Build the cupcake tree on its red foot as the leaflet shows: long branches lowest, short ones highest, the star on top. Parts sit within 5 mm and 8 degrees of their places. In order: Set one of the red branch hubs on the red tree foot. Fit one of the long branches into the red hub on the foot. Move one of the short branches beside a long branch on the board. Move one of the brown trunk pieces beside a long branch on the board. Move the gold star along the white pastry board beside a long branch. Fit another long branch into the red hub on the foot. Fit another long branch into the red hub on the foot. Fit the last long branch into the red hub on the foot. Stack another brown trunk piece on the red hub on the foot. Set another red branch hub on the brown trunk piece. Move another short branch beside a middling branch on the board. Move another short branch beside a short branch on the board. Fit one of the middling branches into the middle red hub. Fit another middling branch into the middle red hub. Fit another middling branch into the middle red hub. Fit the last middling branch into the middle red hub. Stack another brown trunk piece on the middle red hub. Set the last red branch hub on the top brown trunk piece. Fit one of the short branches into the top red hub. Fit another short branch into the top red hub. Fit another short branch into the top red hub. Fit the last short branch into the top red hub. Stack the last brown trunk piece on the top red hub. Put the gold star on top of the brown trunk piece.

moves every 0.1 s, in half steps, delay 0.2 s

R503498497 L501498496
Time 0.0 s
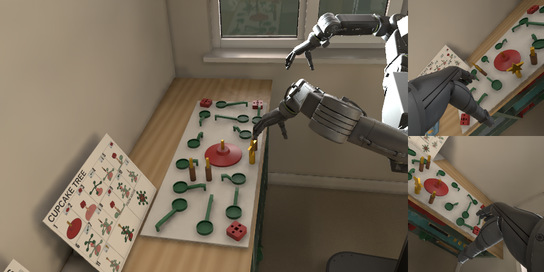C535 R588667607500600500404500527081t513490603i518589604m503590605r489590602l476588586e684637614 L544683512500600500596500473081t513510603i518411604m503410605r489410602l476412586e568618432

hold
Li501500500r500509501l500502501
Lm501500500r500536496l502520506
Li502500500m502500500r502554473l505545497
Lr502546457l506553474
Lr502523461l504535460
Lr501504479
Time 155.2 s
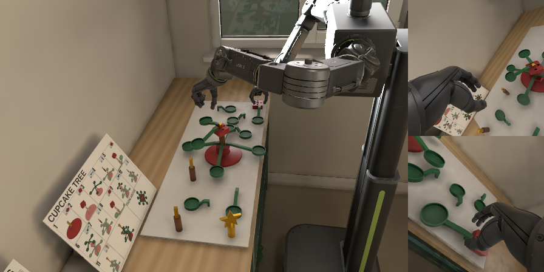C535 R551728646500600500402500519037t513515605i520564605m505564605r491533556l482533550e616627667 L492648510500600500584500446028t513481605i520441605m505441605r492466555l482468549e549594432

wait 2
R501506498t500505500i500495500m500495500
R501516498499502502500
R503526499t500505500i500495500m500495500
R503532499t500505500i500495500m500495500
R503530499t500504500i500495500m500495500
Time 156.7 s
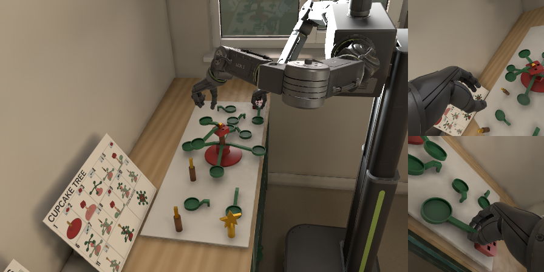C535 R551734646500600500402500520009t513527605i521549606m505549606r491533556l482533550e613631666 L492648510500600500584500446028t513481605i520441605m505441605r492466555l482468549e549594432

Rt501516494i498494497m500495497r500500497l500500498
Rm500494497l501500498
Rt501516494i499491497m499492496r500500498l501500498
Rr500500498l501500498
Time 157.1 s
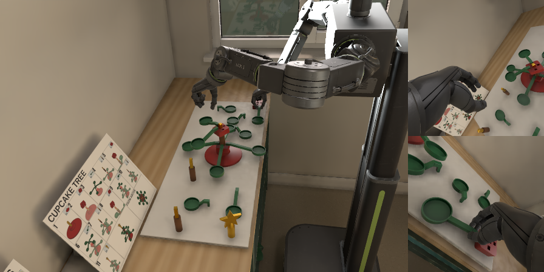C535 R551735646500600500402500520008t513529604i520549606m506549605r492533553l482533548e613631666 L492648510500600500584500446028t513481605i520441605m505441605r492466555l482468549e549594432

Rr500500498e513510499
Rr500500498l500500498e527518497
Re531520497
R502498501m500492497r500500498l500500498e532522495
Re530522494
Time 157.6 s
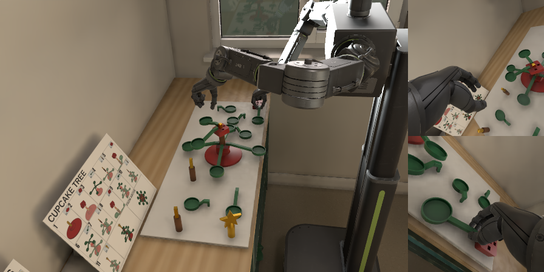C535 R551735646500600500402500520007t513529604i520549606m505549605r492533551l483533546e615632666 L492648510500600500584500446028t513481605i520441605m505441605r492466555l482468549e549594432

Rr500501498l500501498e530522494
Re528522494
R500490496500498500500
R497474490500496500500
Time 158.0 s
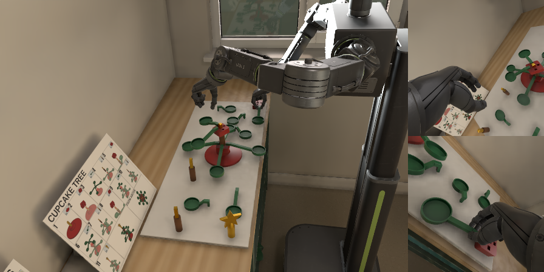C535 R551735646500600500402500520007t513529605i520549606m505549605r492533549l482533544e620636665 L492648510500600500584500446028t513481605i520441605m505441605r492466555l482468549e549594432

R486458474500486500500r500501499l500501499
R474452450499472502500
R462450426497456501500 L501500498
R453448410496438500500
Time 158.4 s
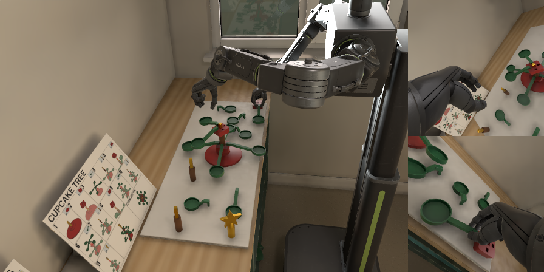C535 R550731645500600500402500517007t513529605i520548606m505549605r492534548l482534543e622636665 L492648510500600500584500446028t513481605i520441605m505441605r492466555l482468549e549594432

R448446401494426500500t502516495r500501499
R448446399494418500500
R449446402494412500500
R450446406494410500500e407470493
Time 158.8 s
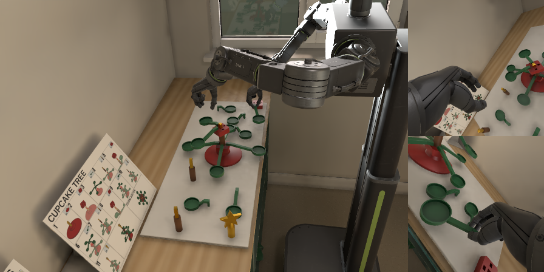C535 R542722629501600498402500481007t513529605i520548606m505549605r492535547l482535543e615633666 L491648510500600500584500446028t513481605i520441605m505441605r492466555l482468549e549594433

R448448410494408500500e399472485
R450448411494406498500
R451448409493406497500
R452446407493404495500
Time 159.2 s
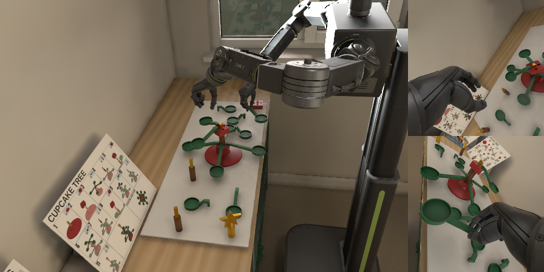C535 R535715616503600497420500440007t513529605i520548606m505549605r492536547l482535543e604630665 L491648510500600500584500446028t513481605i520441605m505441605r492466555l482468549e549594432

R452446405493404495500
R452446405495406496500
R451448404496408494500e378508415
R451446403498410495500e374502399
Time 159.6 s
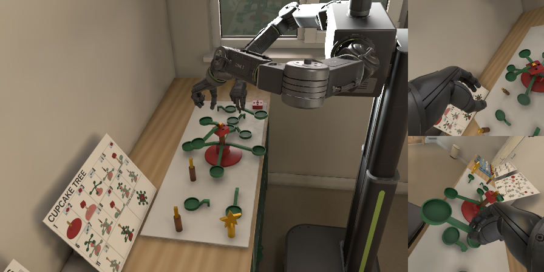C535 R526707601507600497462500407007t513529605i520548606m505549605r492536547l482535543e587631659 L491648510500600500584500446028t513481605i520441605m505441605r492466555l482468549e549594432

R449448402498414495500e375490384
R450450400500420496500e379480369
R452458405500430496500e391466363
R458468414501442498500e412464366
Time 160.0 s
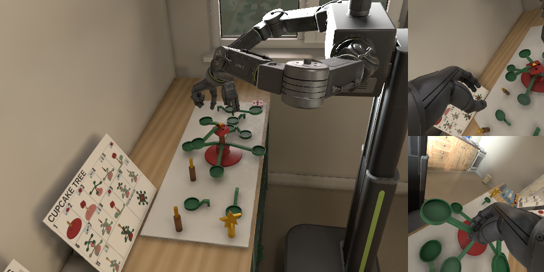C535 R516698583512599500520498402007t513529605i520548606m505549605r492536547l482535543e562631639 L491648510500600500584500446028t513481605i520441605m505441605r492466555l482468549e549594432

R467484430501456498500e436474380
R478502451502470501500e457490405
R487512472502482501500e473500430
hold
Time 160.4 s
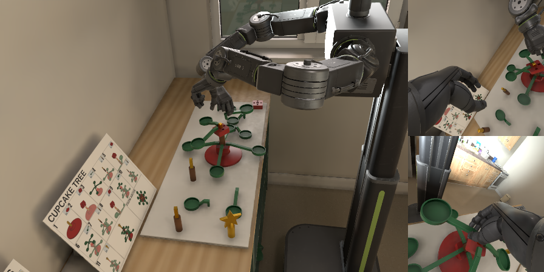C535 R510693571513599504548497412007t513529605i520548606m505549605r492536547l482535543e551627622 L491648509500600500584500446028t513481605i520441605m505441605r492466555l482468549e549594432

hold
hold
hold
hold
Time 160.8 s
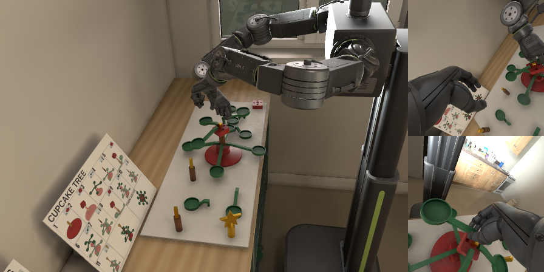C535 R508695567513599506555497416007t513529605i520548606m505549605r492536547l482535543e548626614 L491648510500600500584500446028t513481605i520441605m505441605r492466555l482468549e549594432

hold
L504498501
hold
R505498504
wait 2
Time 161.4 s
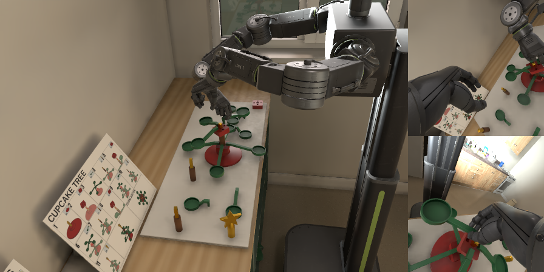C535 R508695567513599506555498416007t513529605i520548606m505549605r492536547l482535543e548626614 L491648509500600500584500446028t513481605i520441605m505441605r492466555l482468549e549594432

hold
R504504506493500502500
R503508510490502503500
R502512511490502503500
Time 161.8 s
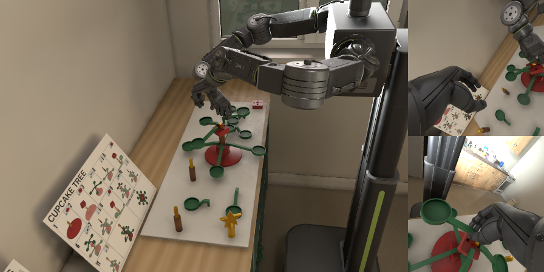C535 R508695567513599506555498416007t513529605i520548606m505549605r492536547l482535543e548626615 L491648510500600500584500446028t513481605i520441605m505441605r492466555l482468549e549594432

R503514508
R505514504t503516494
R504514501
R504512501
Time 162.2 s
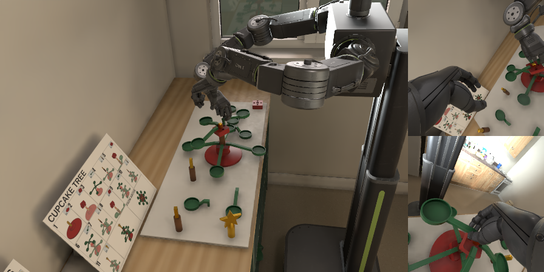C535 R508697568512599501554494416007t513529605i520548606m505549605r492536547l482535543e549628617 L492648510500600500584500446028t513481605i520441605m505441605r492466555l482468549e549594432

R504508501
hold
hold
hold
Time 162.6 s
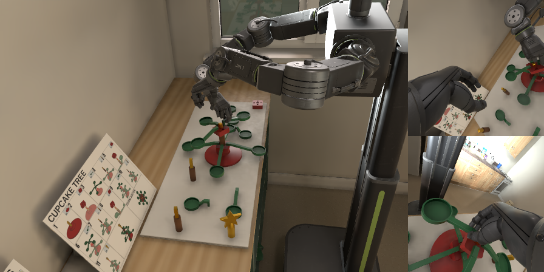C535 R508699568512599501554494416007t514529605i521549606m505548605r492536547l482535543e549630616 L491648509500600500584500446028t513481605i520441605m505441605r492466555l482468549e549594432

R504506501498498499500
R506512502498496499500
R506516502
R504516501500496500500
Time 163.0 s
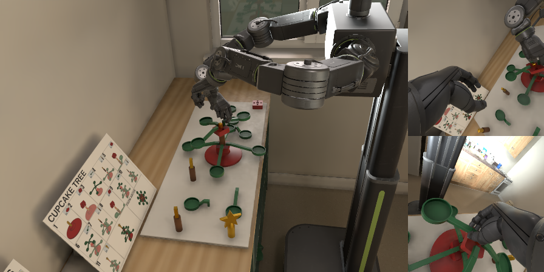C535 R508700568512599500555494417007t514529605i521549606m505548605r492536547l482535543e549631615 L492648510500600500584500446028t513481605i520441605m505441605r492466555l482468549e549594432

R504512501
R504508501
R504502501500498500500
hold
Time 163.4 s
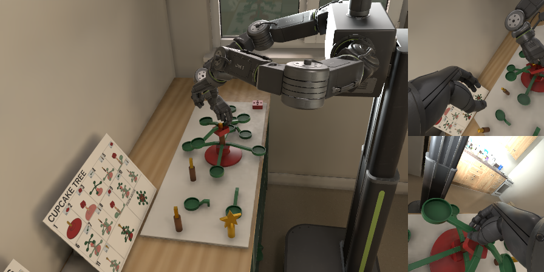C535 R508703568512599500556493418007t514529605i521549606m505548605r492536547l482535543e549632614 L491648510500600500584500446028t513481605i520441605m505441605r492466555l482468549e549594432

hold
hold
Rt501512496i498493498m500494498 L508514501500508500500t500502500i500498500m500497500
R504496501t500504499i499498499m500498499 L513534499500520500500t500504500i500496500m500495500
Rt500499500i500501500m500501500 L519558494500540500500
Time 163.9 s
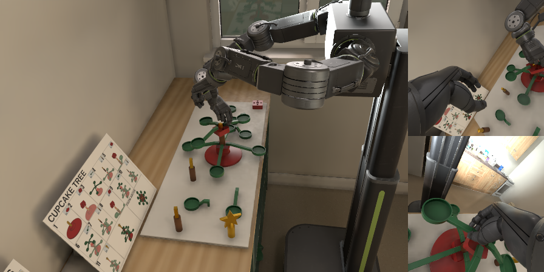C535 R508703568512599501557493418007t514529605i520549606m505548605r492536547l482535543e549633613 L491648510500600500584500446028t513481605i520441605m505441605r492466555l482468549e549594432

Rt500499500 L522576491500558500500
R504498501t500499500i500502500m500502500 L525588490500574500500
Rt500498500i500502500m500503500 L527594491502586501500
Rt500495500i500506500m500506500r500499501l500500501 L527592491502594501500
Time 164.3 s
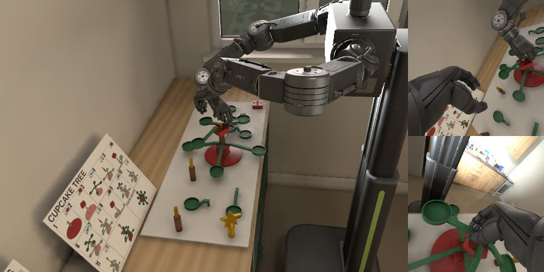C535 R508703568512599501557493418011t513527605i520550606m505550606r492536547l482535543e549632613 L494658509501600499569499428036t513485605i520437605m505436605r492466555l482468549e550600430

R503494503t500490500i500511500m500510500r500498503 L527590491501598503500
R501476503t500486500i500515500m500514500r500499505l500499503 L526586493501600503500e464548527
R500456504500502500500t499483500i500517500m500517500r500499504l501497504 L526584493502602501500e455542539
R506438517499506502500t499482499i500517499m500518499l501498505 L524582494502604501500
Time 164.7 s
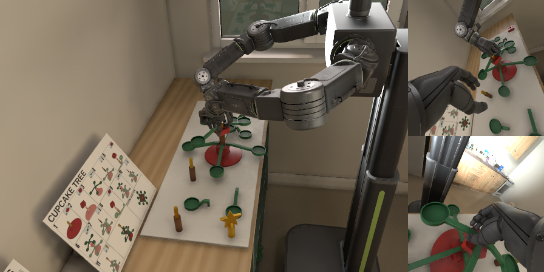C535 R508703568512599501557494418021t513522605i520555606m505555606r492535548l482535543e549632614 L498672507501600499530499404036t513485605i520437605m505436605r492466555l482468549e549606430

R518432537499508502500t499482499i500518499m500519499r500500502l500500503 L526582495502604501500
R535452571499514502500t500487499r500500502l500500502e535458594 L526580495502606501500
R551482603499518502500m500508500l500500502e556470613 L526580495502604501500
R563514628499524502500r500500502e571488619 L526582495500604500500
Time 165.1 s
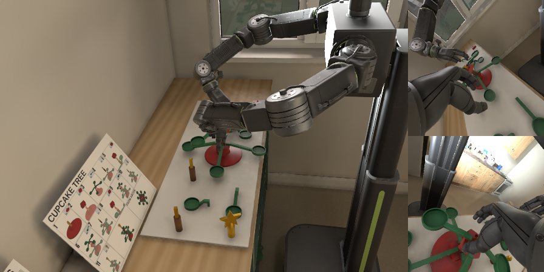C535 R508694570511599501555494417062t512502605i520576605m506576605r492534552l482533548e550627620 L501686505500600500471500404036t513485605i520437605m505436605r492466555l482468549e542614437

R569538639499530504500e586502618 L526584495500602500500
R572550645500534504500r500500502e596508609 L526586493500602500500e455538586
R572556645500534504500e600512598 L527588491499600502500e458532589
R572556643502536505500e603514584 L528588489499594502500e464534585
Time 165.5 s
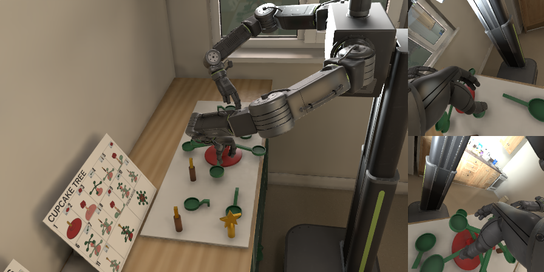C535 R517694589509600499544495410077t513495604i520584605m506584605r492534555l482533550e561623640 L505700504501600501422501437036t513485605i520437605m505436605r492466555l482468549e534622448

R571556640502536505500e602514570 L526588488499588502500e472540579
R571556640502536505500e601516560 L523582490499574502500
R569556639503536503500e591514547 L521572491499560502500
R569558639505536504500e587512537 L518558492499544502500
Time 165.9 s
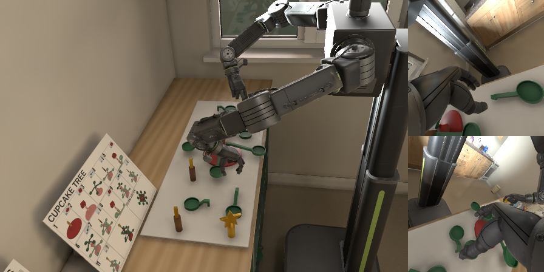C535 R530705616505600498522497403077t513495604i520584605m506584605r492534556l482533550e583625658 L510717502501600501400501493036t513485605i520437605m505436605r492466555l482468549e527629464

R569558639505534504500e575514528 L515544495499530502500
R566558636505532504500e561516519 L508526495499516502500
R565560629503528503500
R555558610503522503500
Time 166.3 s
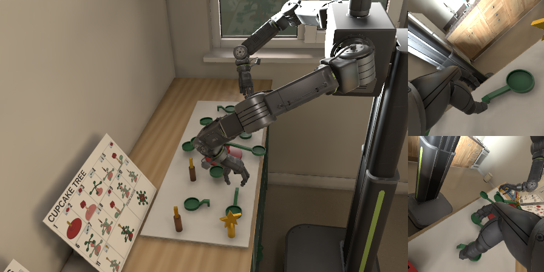C535 R539713636503600498504498400077t513495604i520584605m506584605r492534556l482533550e594627663 L512726501501600500401501516036t513485605i520437605m505436605r492466555l482468549e527633468

R545558590503516503500
R531552559504512501500
R519544535
R510528514
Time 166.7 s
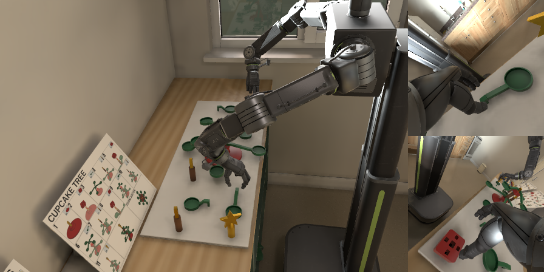C535 R549724656501600499490499400077t513495604i520584605m506584605r492534556l482533550e601631664 L513728501500600500402500519036t513485605i520437605m505436605r492466555l482468549e527634469

R505514504502502501500
hold
hold
hold
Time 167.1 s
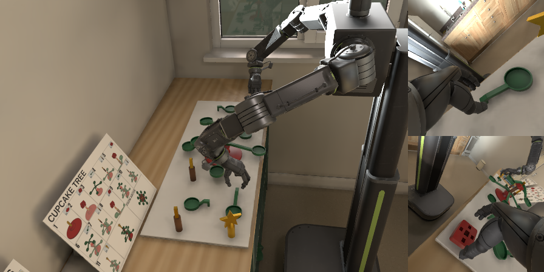C535 R551730661501600500487500401077t513495604i520584605m506584605r492534556l482533550e600635663 L513728501500600500402500519036t513485605i520437605m505436605r492466555l482468549e527634469

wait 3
R500496496 L501500496
hold
hold
R501498496
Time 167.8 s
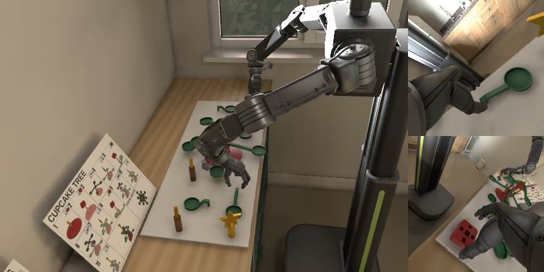C535 R551730661500600500487500401077t513495604i520584605m506584605r492534556l482533550e600635663 L513728501500600500402500519036t513485605i520437605m505436605r492466555l482468549e527634469

hold
hold
L503508497500502500500t500496500i500501500m500502500
L505518498t500493500i500505500m500505500
L504528500
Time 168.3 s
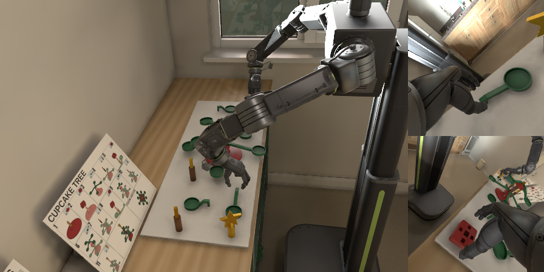C535 R551730661500600500487500401077t513495604i520584605m506584605r492534556l482533550e600635663 L513728501500600500402500519036t513485605i520437605m505436605r492466555l482468549e527634469

L503534499t500494500i500505500m500505500
L503530499t500495500i500505500m500505500
L503522499t500495500i500505500m500505500
L503512499499500502500t500495500i500505500m500505500
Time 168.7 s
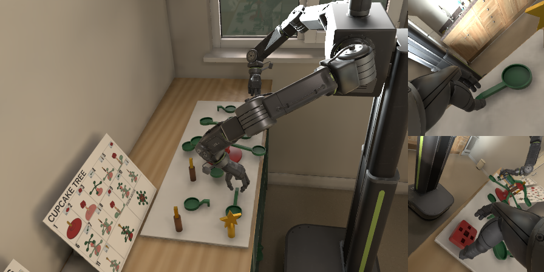C535 R551730660500600500487500401077t513495604i520584605m506584605r492534556l482533550e600635663 L513733501501600500402501520024t513478605i520442605m505442605r492466555l482468549e527637471

Lt500495500i500505500m500505500
Lt500495500i500505500m500505500
Lt500494500i500505500m500505500
Lt500499500i500505500
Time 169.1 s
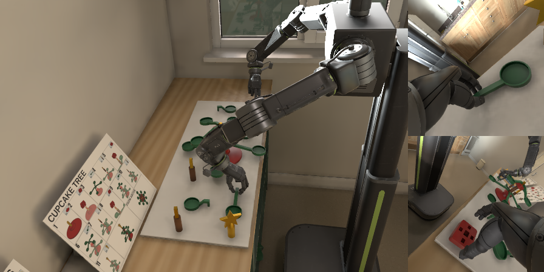C535 R551730661500600500487500401077t513495604i520584605m506584605r492534556l482533550e600635663 L513735501500600500402500520012t513472605i520448605m505448605r492466555l482468549e528639472

L501500496t500494498i500502499m500502499
Lt501488495i499504498m500504497r500500498l501499499
Lt502482493i499506497m500506496l501499498
Lr500500497
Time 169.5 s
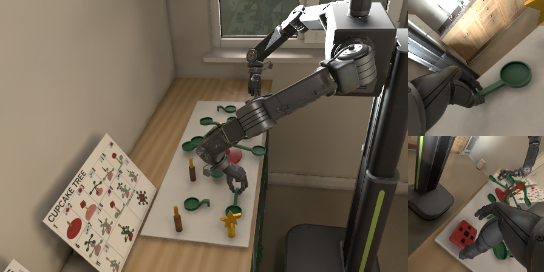C535 R551730661500600500487500401077t513495604i520584605m506584605r492534556l482533550e600635663 L513735501500600500402500520009t513471605i520450605m505450606r492466555l482467549e528639472

Lt501485495m500508497l500500498
L501490503i498508497r500500498l500500498
L502472507500498500500r500500498
L498452527498492499500
L495438554498484499500m499507497r500500498l500499498
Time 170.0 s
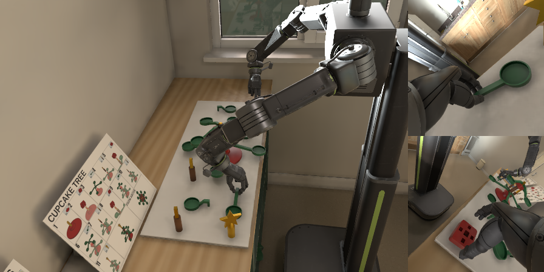C535 R551730660500600500487500401077t513495604i520584605m506584605r492534556l482533550e600635663 L513734501500600499402500520008t513470605i520450605m506450605r492466552l482467546e528639472

L491428580497474497500e483466534
L487420602495462496500e478458554
L487414613493452495500i499507498r500500498l500499498e477458560
L488412617494446493500e484462554
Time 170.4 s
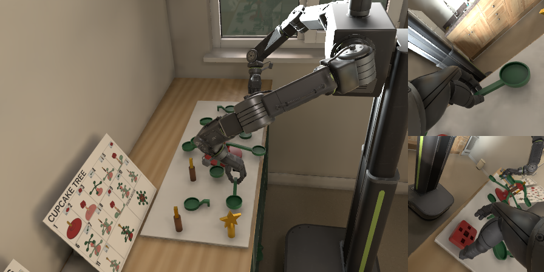C535 R551730660500600500487500401077t513495604i520584605m506584605r492534556l482533550e600635663 L512724511501600498401501510008t513470605i519450605m505450605r492466550l482466545e525633475

L489412615494444493500e487470551
L487412615495444492500i499508497r499499499e492474548
L487414613497446492500e492476548
L486418610496448494500e494478551
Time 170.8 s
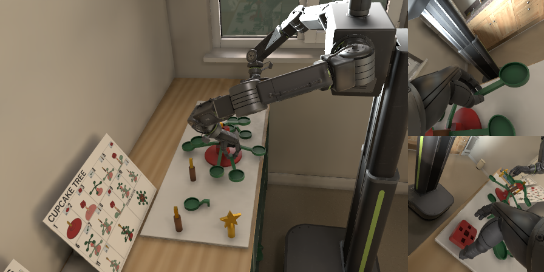C535 R551730661500600500487500401077t513495604i520584605m506584605r492534556l482533550e600635663 L510712528504600495401503484008t513470605i519449605m505450605r492466548l482465543e523628482

L489430603498456495500e495484552
L490444595498466495500e503492555
L493466574500476496500r500499499e504504551
L495490552501484498500
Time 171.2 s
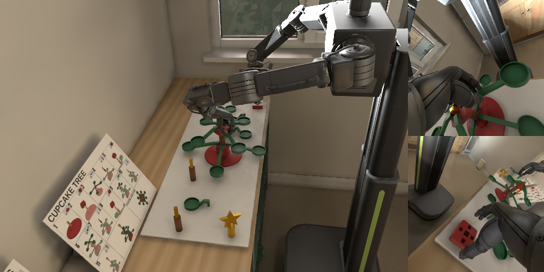C535 R551730661500600500487500401077t513495604i520584605m506584605r492534556l482533550e600635663 L507697548510599494412506453007t513470605i519450605m505450605r491465548l482465543e522623492

L498506529501490498500
L500506513502494501500
hold
L503500499
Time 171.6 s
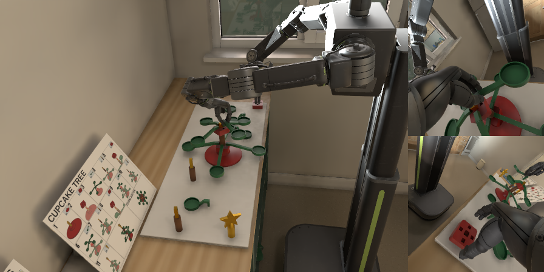C535 R551730661500600500487500401077t513495604i520584605m506584605r492534556l482533550e600635663 L506695557512599494416507446007t513470605i519450605m505450605r491464547l482465543e522624497

hold
hold
L503504503494502504500
L504508506488506508500
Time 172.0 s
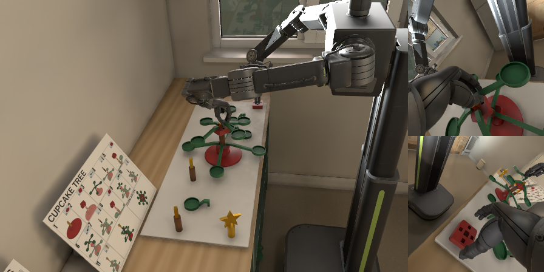C535 R551730661500600500487500401077t513495604i520584605m506584605r492534556l482533550e600635663 L506695558512599495417507445007t513470605i519450605m505450605r491464547l482465543e522625497

L504510506488506508500
L504510501
L503508499
L503508497
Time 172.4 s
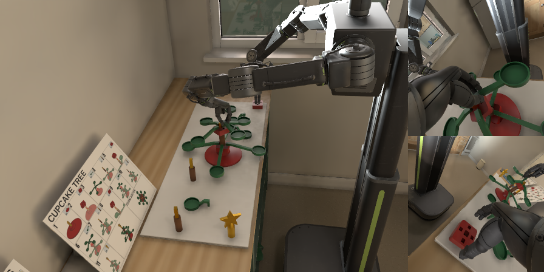C535 R551730661500600500487500401077t513495604i520584605m506584605r492534556l482533550e600635663 L506697559508599489415501447007t513470605i519450605m505450605r491464547l482465543e523625500

L504508495
L504510495
L503510497
L501508496
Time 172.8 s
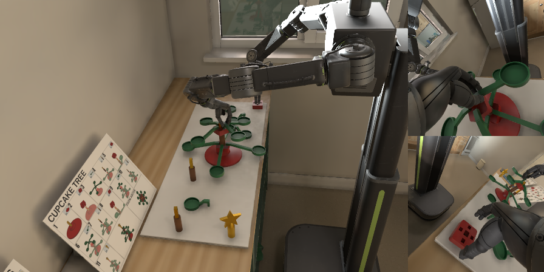C535 R551730660500600500487500401077t513495604i520584605m506584605r492534556l482533550e600635663 L506699559508599489415501447007t513470605i519450605m505450605r491464547l482465543e523625501

hold
hold
hold
hold
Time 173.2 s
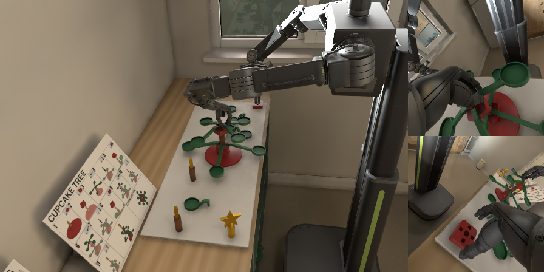C535 R551730661500600500487500401077t513495604i520584605m506584605r492534556l482533550e600635663 L506700559508599489415501447007t513470605i519450605m505450605r491464547l482465543e523627501

hold
L503498497
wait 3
L504504495
L504510495499498497500
L504516495
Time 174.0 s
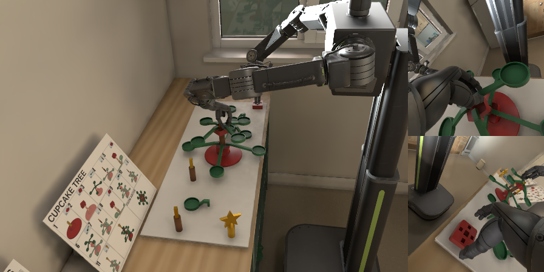C535 R551730661500600500487500401077t513495604i520584605m506584605r492534556l482533550e600635663 L506700559508599489415501447007t513470605i519450605m505450605r491464547l482465543e523627501

L503516497
L503512497
L503506497
L503502497
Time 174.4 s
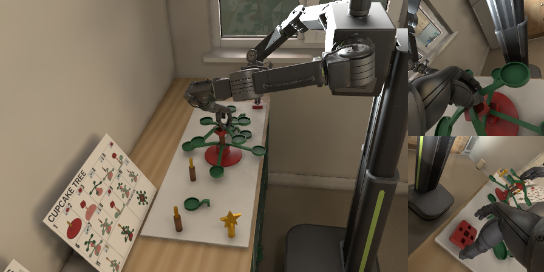C535 R551730661500600500487500401077t513495604i520584605m506584605r492534556l482533550e600635663 L506702558509599488416501446007t513470605i519450605m505450605r491464547l482465543e524629502

hold
hold
hold
Lt500492498i500504499m500503499
